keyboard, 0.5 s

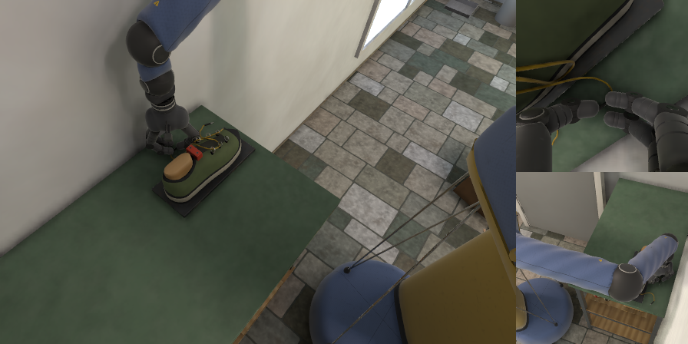R -208 777 575, -1 100 -1, -99 -1 -14, 7, tips 0 -16 158, 15 14 160, -15 14 160. Base. Camera 792, 4 84 54, 100 -5 0

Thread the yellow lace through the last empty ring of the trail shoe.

> a5 r14 w1 q39 x1
